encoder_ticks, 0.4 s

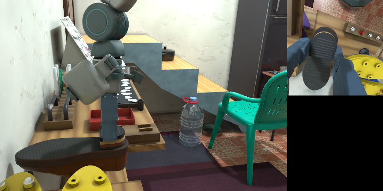R joints 43 54 95 12 33 -33, 467 -370 104, 5 10 -99, 34 93 11, 56. Torso joints 267. Camera 675 106 378, -50 -80 -33, -85 53 1
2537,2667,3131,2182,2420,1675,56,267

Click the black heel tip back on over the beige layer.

2538,2678,3124,2183,2416,1674,47,267
